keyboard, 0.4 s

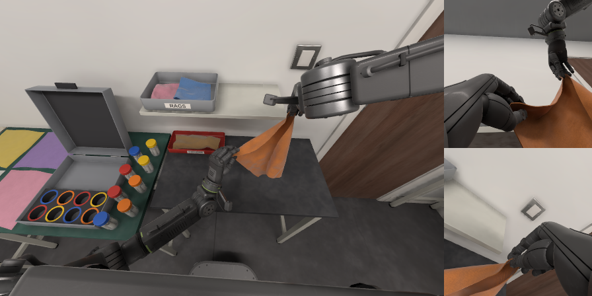R 185 278 348, 8 97 25, 30 -26 92, 0, tips 11 38 105, 19 43 106, 1 41 106, -10 38 102, -23 40 92. L 44 417 321, 70 -14 70, 27 96 -8, 0, tips 14 -36 102, 19 -46 105, 4 -44 104, -11 -41 102, -23 -42 91. Base. Camera 709, 0 78 63, 100 0 0

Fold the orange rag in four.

R> d15 f22 s3 i1 q13 L> a3 r1 w12 i2 e2 j6
